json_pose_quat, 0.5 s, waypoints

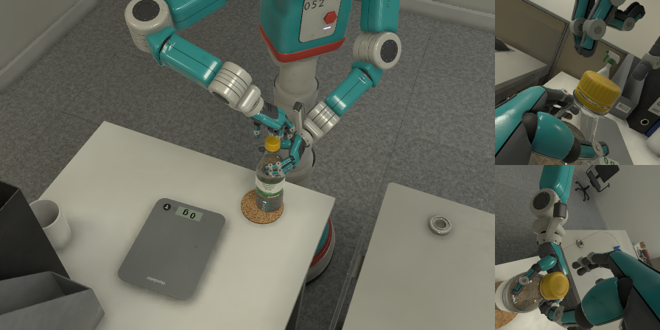R 272 -197 982, 0 0 -100, 34 94 0, 46, tips 10 3 82, 16 59 83, 4 59 83, -6 26 43, -14 26 39. L 275 -208 911, -19 -97 -17, -98 19 0, 41, tips 10 -2 83, 14 -53 83, 3 -53 83, -8 -54 80, -18 -58 71. Camera 901 -505 1732, -59 24 -77, 37 93 0
{"right": {"position": [0.272, -0.197, 0.982], "rotation": [0.000, -0.173, -0.985, -0.001], "gripper": 0.046, "thumb": [0.010, 0.003, 0.082], "index": [0.016, 0.059, 0.083], "middle": [0.004, 0.059, 0.083], "ring": [-0.006, 0.026, 0.043], "little": [-0.014, 0.026, 0.039]}, "left": {"position": [0.275, -0.208, 0.911], "rotation": [0.498, 0.485, -0.590, 0.410], "gripper": 0.041, "thumb": [0.010, -0.002, 0.083], "index": [0.014, -0.053, 0.083], "middle": [0.003, -0.053, 0.083], "ring": [-0.008, -0.054, 0.080], "little": [-0.018, -0.058, 0.071]}}

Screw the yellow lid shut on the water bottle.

{"right": {"position": [0.271, -0.194, 0.969], "rotation": [0.000, -0.173, -0.985, 0.000], "index": [0.016, 0.060, 0.083], "ring": [-0.006, 0.026, 0.044]}, "left": {"position": [0.272, -0.206, 0.911], "gripper": 0.015, "thumb": [0.011, -0.024, 0.080], "index": [0.014, -0.044, 0.082], "middle": [0.003, -0.048, 0.082], "ring": [-0.008, -0.051, 0.080], "little": [-0.019, -0.056, 0.073]}}
